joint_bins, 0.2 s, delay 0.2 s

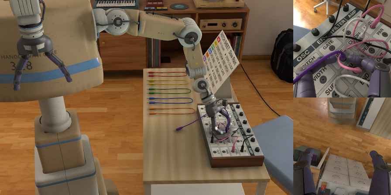R joints 142 -12 -95 79 -83 52 92, 284 11 1239, 0 0 -100, 0 100 0, 126, tips 0 -74 146, 0 74 147. L joints 19 80 -117 71 42 -16 -146, 192 712 795, 58 34 -74, 51 -86 0, 20, tips 0 19 130, 0 -18 130. Torso joints 580. Base. Camera 1145 78 1732, -79 22 -57, 28 96 -2

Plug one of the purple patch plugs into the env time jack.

128 128 128 128 128 128 128 255 128 128 128 128 128 128 136 139 136 155 111 106 133 117 128 131 128 128 129 129 128 128 128 128
